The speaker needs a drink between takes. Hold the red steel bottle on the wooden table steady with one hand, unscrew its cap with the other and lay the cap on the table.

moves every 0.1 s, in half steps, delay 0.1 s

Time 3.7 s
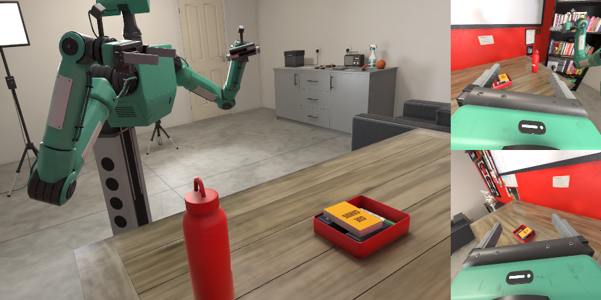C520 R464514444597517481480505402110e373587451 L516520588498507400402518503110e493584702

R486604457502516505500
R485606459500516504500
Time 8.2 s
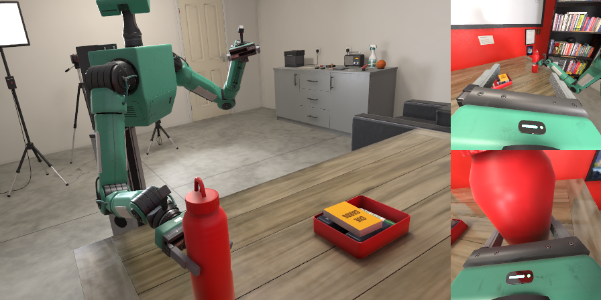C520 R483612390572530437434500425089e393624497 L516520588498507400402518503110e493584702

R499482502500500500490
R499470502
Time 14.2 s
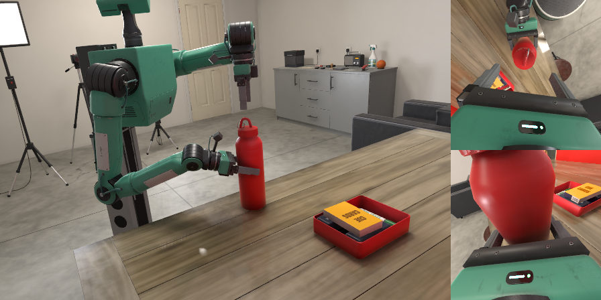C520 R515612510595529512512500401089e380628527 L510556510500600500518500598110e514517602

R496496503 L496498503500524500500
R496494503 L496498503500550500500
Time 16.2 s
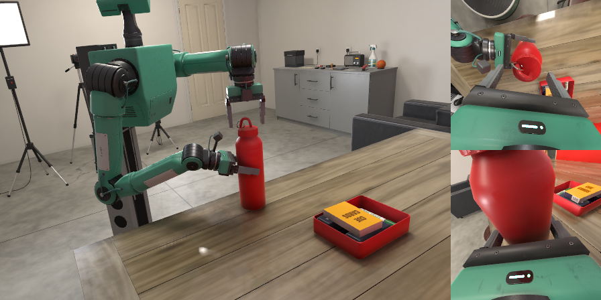C520 R515612510595530512512500401089e380628528 L510573509500600500599500513095e515526602

L501530503
L501534503
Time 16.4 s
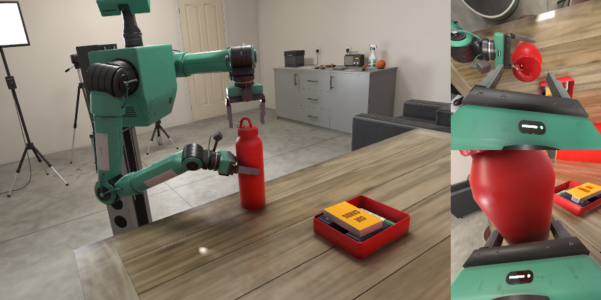C520 R515611510595530512512500401089e380628528 L510574509500600500599500513095e515527602

L498526504
hold
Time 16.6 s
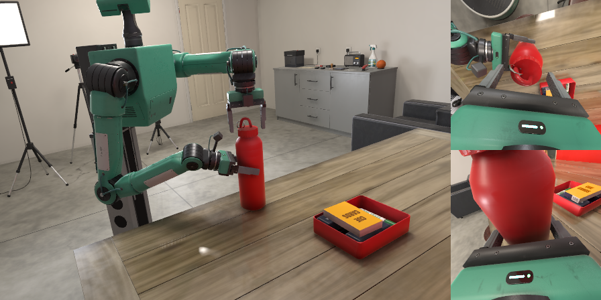C520 R515612510595530512512500401089e380628528 L510578509500600501599500513095e515529602

L498502504
L498498504
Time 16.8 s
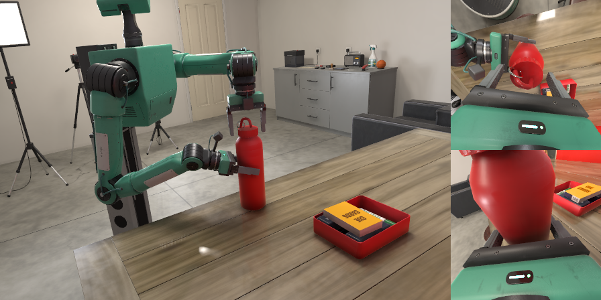C520 R515612510595530512512500401089e380628528 L510580509500600500599500513095e515530602

L498498504498500499460
L498498504498500499460
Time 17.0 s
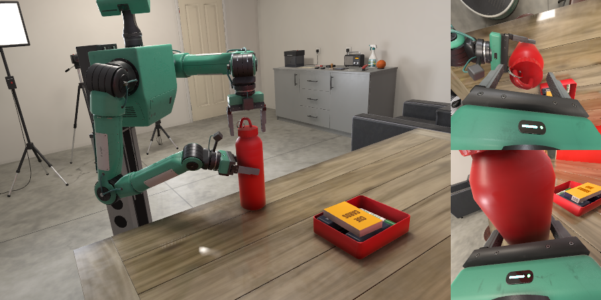C520 R515611510595530512512500401089e380628528 L510580509500600500599500513095e515530602

L498498504500500500460
L496498503500500500460
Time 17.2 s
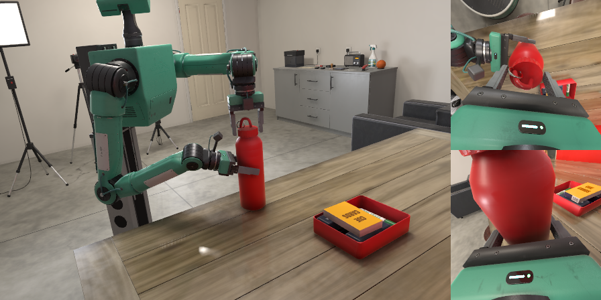C520 R515612510595530512512500401089e380628528 L510580509500600500599500514067e515530602

L496496503500500500490
L496496503500500500490
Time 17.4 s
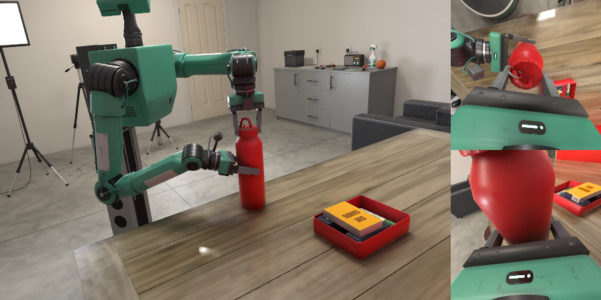C520 R515612510595530512512500401089e380628528 L510580509500600500599500514065e515530602

L498498504500486500490
L498498504500460500500
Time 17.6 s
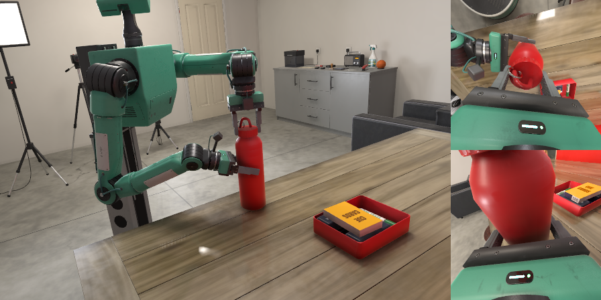C520 R515611510595530512512500401089e380628528 L510580509500600500599500514065e515530602

L497498501500428500500
L497496501500400500500
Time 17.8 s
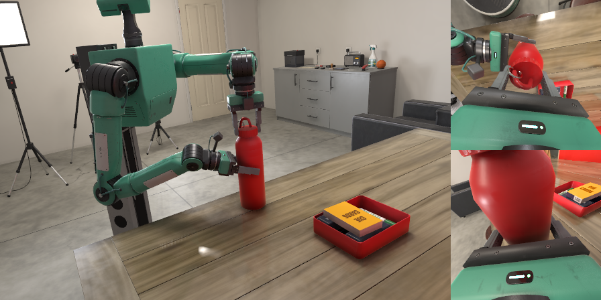C520 R515611510594530515515501401089e379628525 L510580509500600500597500523065e515530602

L498496504500384500500
L498496504500382500500e498510499
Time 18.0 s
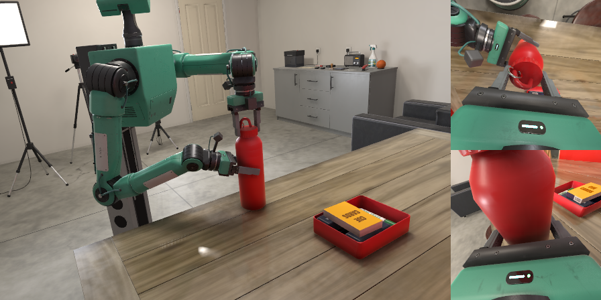C520 R515612510594529514515501401089e379628525 L510580509500600500585500553065e515530602

L498498504501384498500
L498498504501386498500
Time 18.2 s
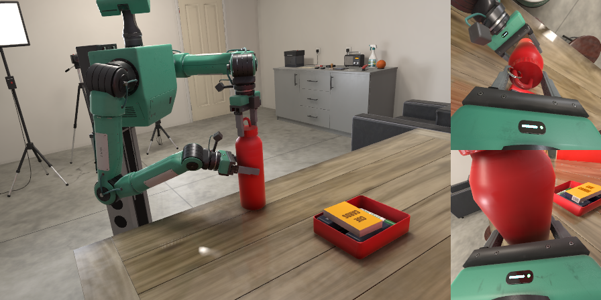C520 R515611510595530512513501401089e380628528 L510579509500600500555500583065e515530602

L498496504501386498500
L498496504501386498500
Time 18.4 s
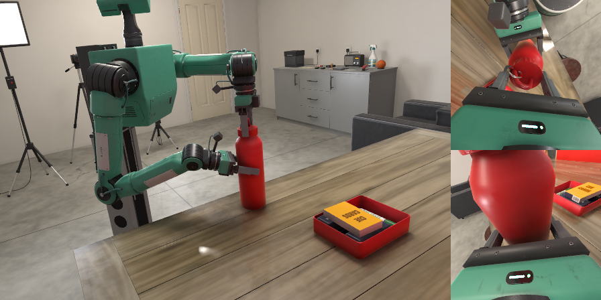C520 R515612510595529512512501401089e380628528 L510579509500600500517500599065e515531602

L497496505503386499500
L497496505503386499500
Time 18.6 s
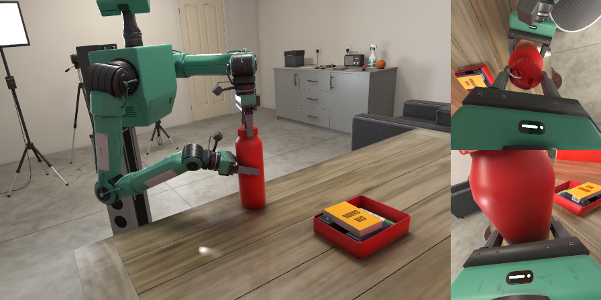C520 R515611510595530512513501401089e380628528 L510579509500600500477500597065e515531602

L497496505503386499500e496506494
L497496505504386500500
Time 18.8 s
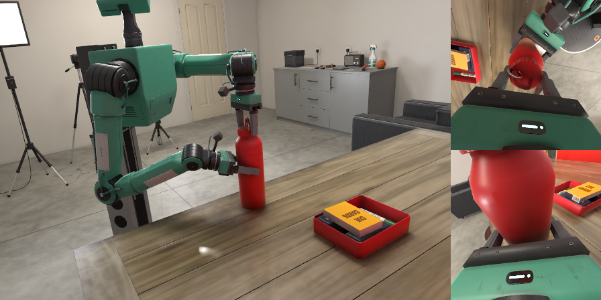C520 R515611510595530512513501401089e380628528 L510579509500600499440501580065e515531602

L497498505504386500500
L497496505504386500500
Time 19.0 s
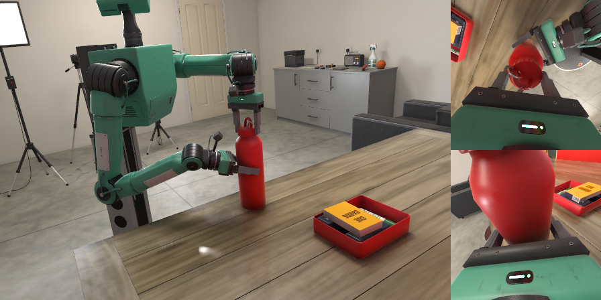C520 R515611510595530512513501401089e380628528 L510579509500600499413500549065e515532602

L497496505504386502500
L497496505504386502500
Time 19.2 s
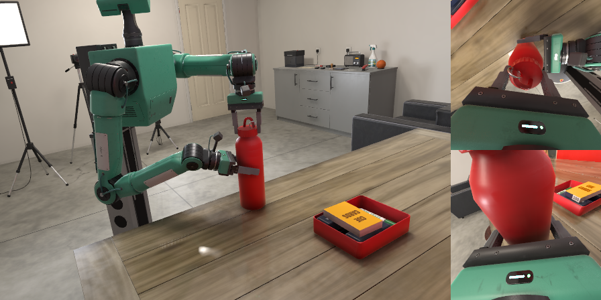C520 R515612510595530512513501401089e380628528 L511579509500600500401500511065e515532602

L495496504504386502500e496512495
L495496504504386502500
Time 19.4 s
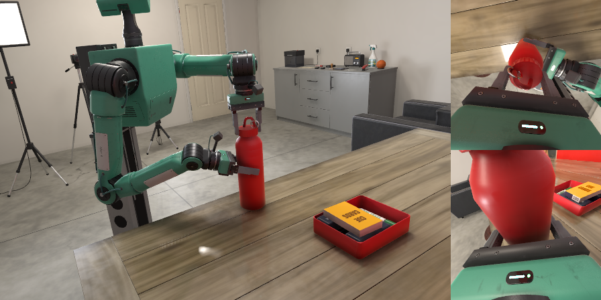C520 R515612510595530512513501401089e380628528 L511579509500600499404500470065e515532602

L495496504504386502500
L495496504502386501500
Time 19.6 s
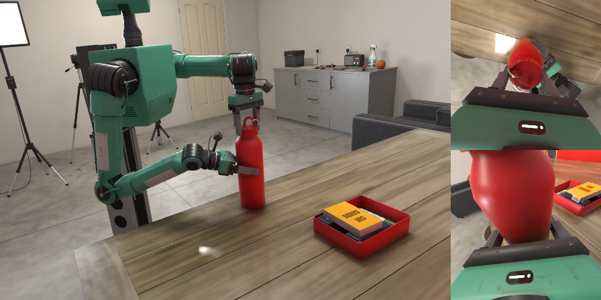C520 R515611510595530512513501401089e380628528 L511579509500600500424500435065e515534602

L495496504502386501500
L495496504502386501500
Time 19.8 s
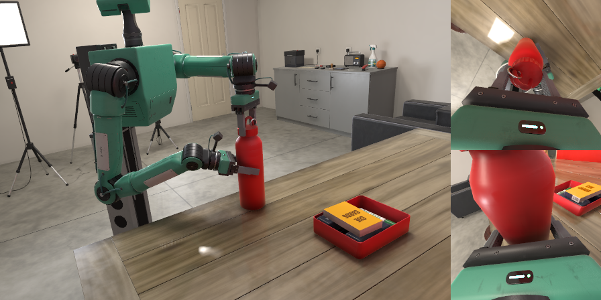C520 R515611510595530512513500401089e379628528 L511579509500600500456500410065e515534602

L496496503501386503500
L496496503501386503500
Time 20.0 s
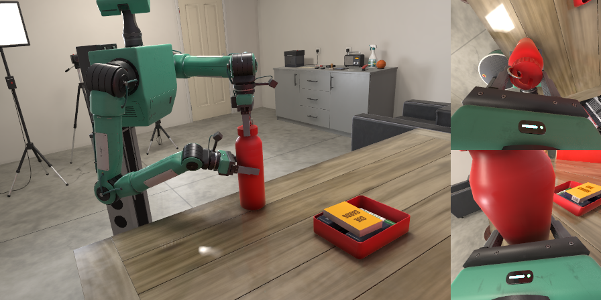C520 R515611510595530512513500401089e379628527 L511579509500600500496500400065e515534602

L496496503502386501500e495516493
L496496503502388501500
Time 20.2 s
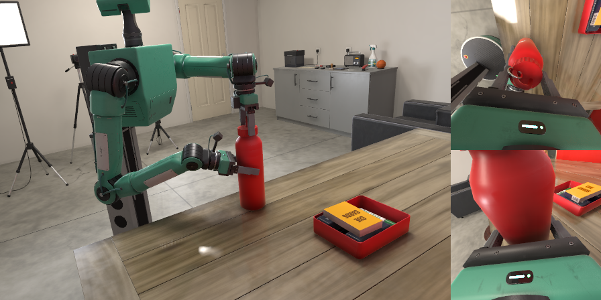C520 R515612510595530512513500401089e379628527 L511579509500600500536500407065e515535602

L496496503500398500500
L496496503499414502500
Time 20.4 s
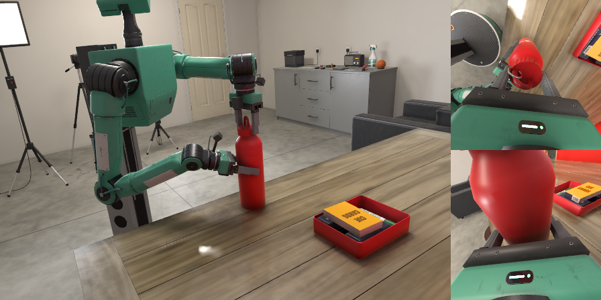C520 R515611510595530512513501401089e379628527 L511579509500600500570500428065e515536601

L495496504500442500531
L496496503499472502500
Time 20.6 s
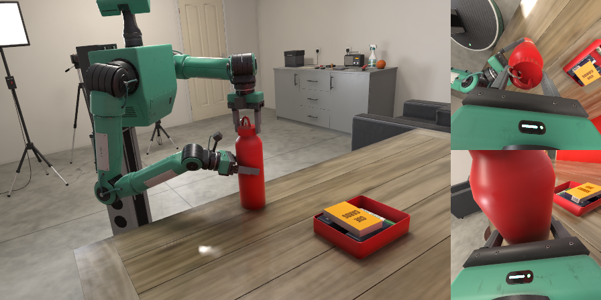C520 R515611510595530512513500401089e379628527 L511579509500600500589500454065e515537601

hold
hold
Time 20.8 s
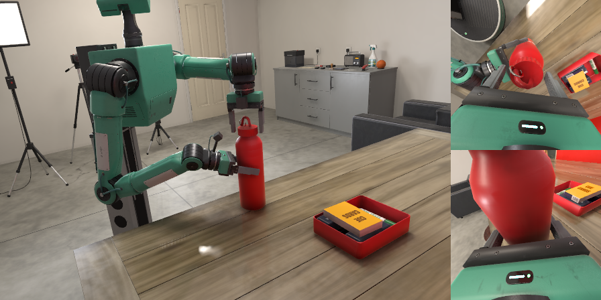C520 R515612510595530512512500401089e380628528 L510578509500600500594500465095e514537601

L498498504500518500500
L498498504500548500500
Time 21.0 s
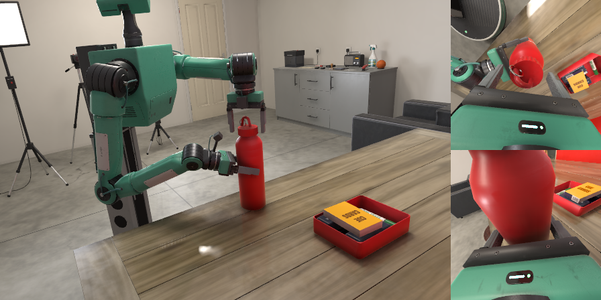C520 R515612510595530512512500401089e380628528 L510578509499600500594501465096e514537601

L498498504500576500500
L498498504500596500500
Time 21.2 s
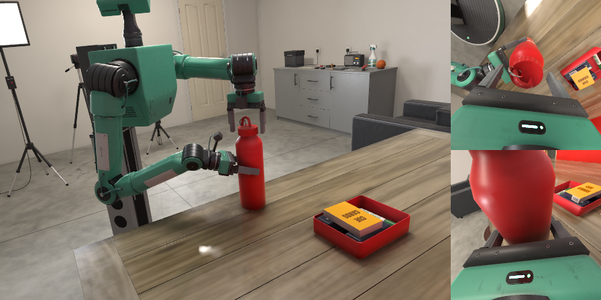C520 R515612510595530512512500401089e380628528 L510578509499600500588501452096e514537601

L498498504500598500500
L498498504499590502500
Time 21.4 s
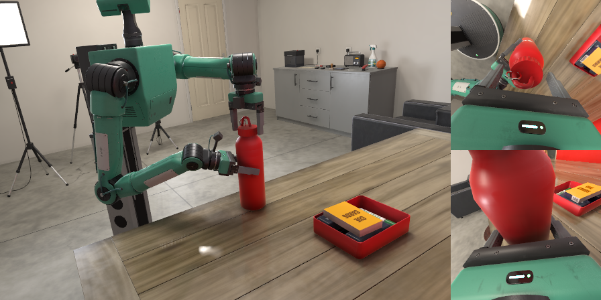C520 R515612510595530512512500401089e380628528 L510579509499600500567501426096e515536601

L498496504499564502500
L498496504500532500500
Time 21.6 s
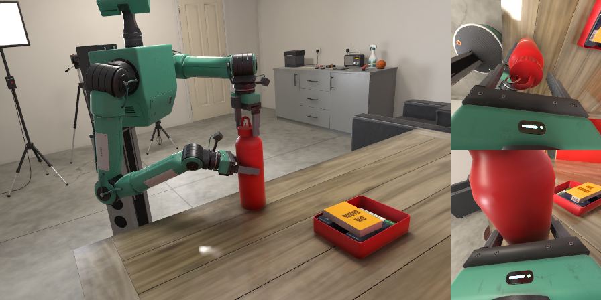C520 R515612510595530512512500401089e380628528 L510579509499600500539501408096e515535601

hold
hold
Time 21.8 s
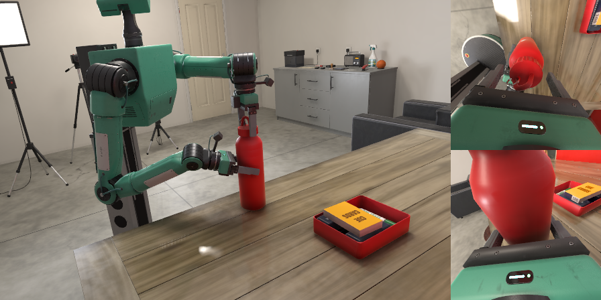C520 R515612510595530512512500401089e380628528 L510578509499600501526501403096e515535601

L499498502498500499460
L498498504498500499460
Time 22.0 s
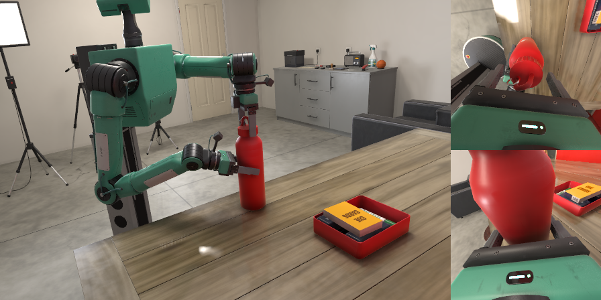C520 R515612510595530512512500401089e380628528 L510578509499600501525501403096e515535601

L498498504500500500460
L498498504500498500460
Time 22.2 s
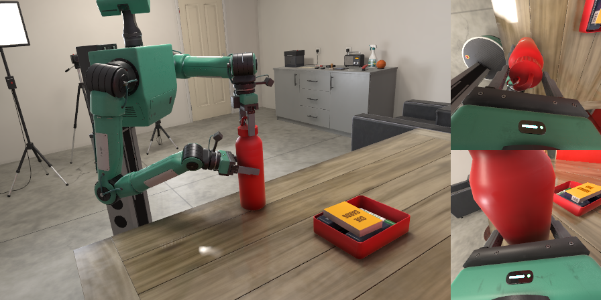C520 R515612510595530512512500401089e380628528 L510579509499600500525500403065e515535601

L496498503500500500490
L498496504500500500490
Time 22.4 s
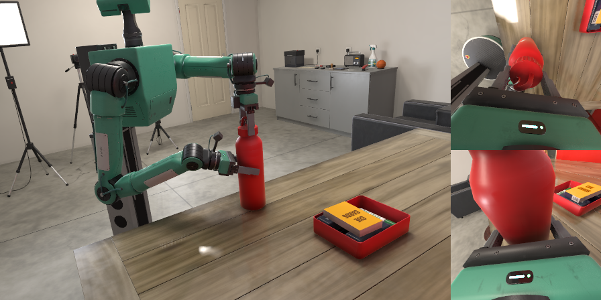C520 R515612510595530512512500401089e380628528 L510579509499600500525500403065e515535601

L498496504500482500490
L498496504500452500500
